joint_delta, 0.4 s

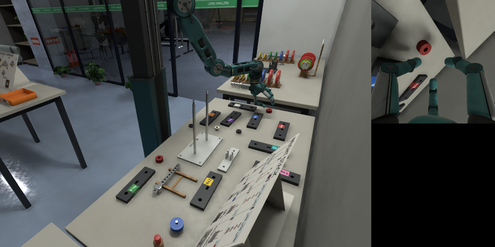R joints -34 24 67 -2 -89 35, 545 238 78, 68 -2 -73, 73 -1 68, 57, tips 0 -37 152, 32 18 153, -32 18 153. Torso joints 729. Base. Camera 377 -1005 636, -25 82 -51, 96 26 -4

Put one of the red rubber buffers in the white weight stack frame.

R500501503500497500499t500500500i500500500m500500500 T490 B500500500
